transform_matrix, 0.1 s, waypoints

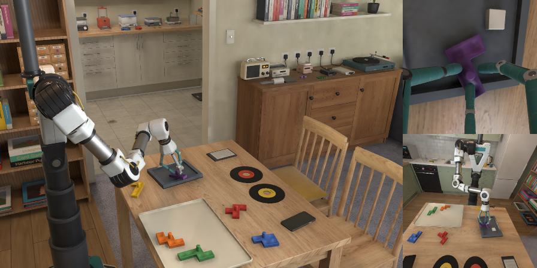R 576 77 799, 33 10 -94, 87 -42 26, 28, tips 0 -20 199, 17 10 199, -17 10 199. Base. Camera -83 -1588 1802, 39 82 -41, 90 -43 0
matrix: 0.364 0.871 0.330 0.576 0.903 -0.417 0.105 0.077 0.229 0.260 -0.938 0.799; gripper: 0.028; thumb: 0.000 -0.020 0.199; index: 0.017 0.010 0.199; middle: -0.017 0.010 0.199
base: 0.000 0.000 0.000

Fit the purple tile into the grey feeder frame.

matrix: 0.365 0.869 0.334 0.575 0.901 -0.420 0.110 0.077 0.236 0.261 -0.936 0.795; thumb: 0.000 -0.020 0.200; index: 0.017 0.009 0.200; middle: -0.017 0.011 0.199
